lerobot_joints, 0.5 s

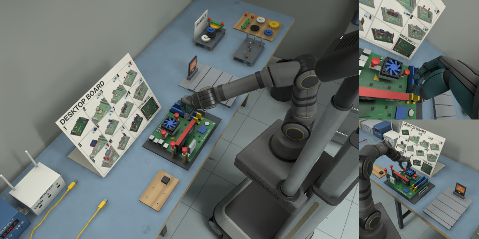R joints -22 4 28 112 -43 53 85, 390 252 161, 0 0 -100, 98 -20 0, 10, tips 14 30 103, 20 52 104, 5 53 104. Torso joints 523. Base. Camera -177 807 1157, 45 -41 -79, -67 -74 0
{"j1.pos": -21.8, "j2.pos": 3.7, "j3.pos": 28.1, "j4.pos": 112.5, "j5.pos": -43.4, "j6.pos": 53.2, "j7.pos": 84.5, "grip.pos": 12, "thumb_x.pos": 13.5, "thumb_y.pos": 30.2, "thumb_z.pos": 102.5, "index_x.pos": 19.7, "index_y.pos": 52.5, "index_z.pos": 104.1, "middle_x.pos": 5.2, "middle_y.pos": 52.7, "middle_z.pos": 104.1, "t1.pos": 522.7, "forward.pos": 0.0, "left.pos": 0.0, "turn_left.pos": 0.0}

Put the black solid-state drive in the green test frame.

{"j1.pos": -6.3, "j2.pos": 5.0, "j3.pos": 16.9, "j4.pos": 112.0, "j5.pos": -29.1, "j6.pos": 31.9, "j7.pos": 43.9, "grip.pos": 23, "thumb_x.pos": 13.1, "thumb_y.pos": 24.0, "thumb_z.pos": 104.0, "index_x.pos": 20.0, "index_y.pos": 55.0, "index_z.pos": 104.7, "middle_x.pos": 5.2, "middle_y.pos": 55.6, "middle_z.pos": 105.3, "t1.pos": 522.7, "forward.pos": 0.0, "left.pos": 0.1, "turn_left.pos": 0.0}
